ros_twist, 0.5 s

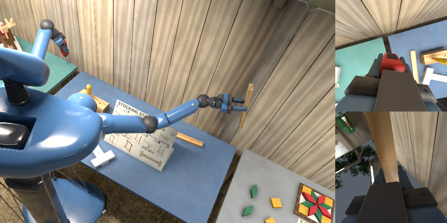R 300 -1012 509, -16 -96 22, 97 -12 20, 38. L 781 81 308, 31 -23 -92, -76 -64 -9, 46. Base. Camera -657 -482 1544, 63 -9 -77, 4 -99 15

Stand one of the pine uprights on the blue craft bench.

right_twist: {linear: {x: -0.014, y: -0.011, z: -0.013}, angular: {x: 0.02, y: -0.04, z: 0.01}}
right_gripper: {position: 0.028}
left_twist: {linear: {x: 0.000, y: 0.000, z: 0.000}, angular: {x: 0.00, y: 0.00, z: 0.00}}
left_gripper: {position: 0.036}
cmd_vel: {linear: {x: 0.000, y: 0.000}, angular: {z: 0.000}}
